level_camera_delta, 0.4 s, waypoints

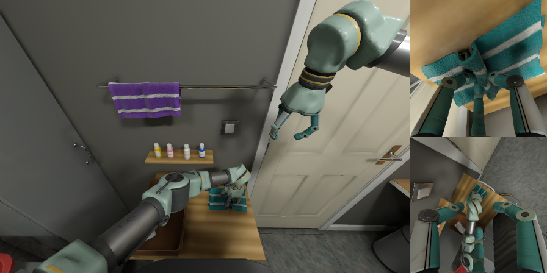R 242 227 353, 1 98 21, -1 21 -98, 61, tips 0 -39 147, 34 19 147, -33 19 146. L 138 689 413, 0 98 17, -100 -1 2, 12, tips 0 21 148, 9 -6 146, -10 -6 146. Base. Head 0 35. Camera 708, 0 58 82, 100 0 0

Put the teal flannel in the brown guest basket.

R500500500500500500501t500500500i500500500m500500500 L500502500500500500488t500477493i502500501m500500500 B500500500 E499500
